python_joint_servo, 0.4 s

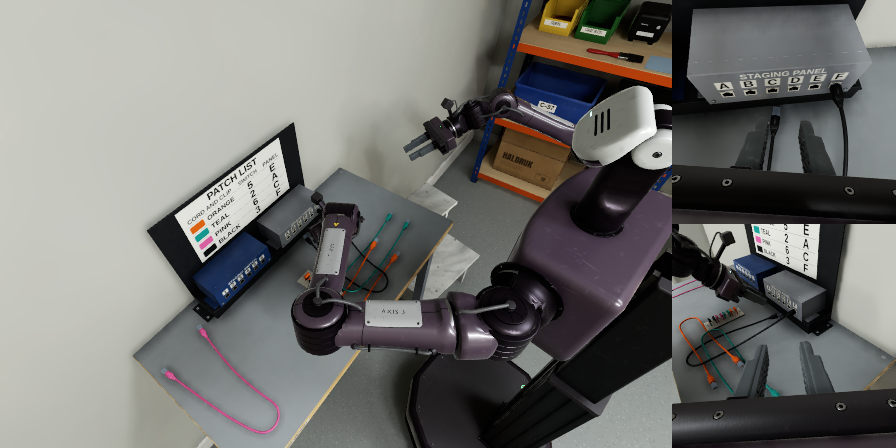R joints 37 63 -25 108 -51 19 -117, 555 -158 235, 42 82 -39, 89 -45 0, 30. L joints 90 47 -100 102 -47 -35 -50, 637 168 100, 70 -4 -71, -6 -100 0, 30. Torso joints 729. Base. Camera 42 587 965, 50 -41 -76, -69 -72 -6
right.servo_j([0.641, 1.102, -0.443, 1.878, -0.896, 0.325, -2.046])
right.gripper.move(0.030)
left.servo_j([1.563, 0.818, -1.744, 1.777, -0.824, -0.615, -0.871])
left.gripper.move(0.030)
torso.move(0.729)
base.move(0.000, 0.000, 0.000)

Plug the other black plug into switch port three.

right.servo_j([0.642, 1.101, -0.444, 1.876, -0.897, 0.325, -2.047])
left.servo_j([1.550, 0.892, -1.773, 1.818, -0.737, -0.600, -0.970])
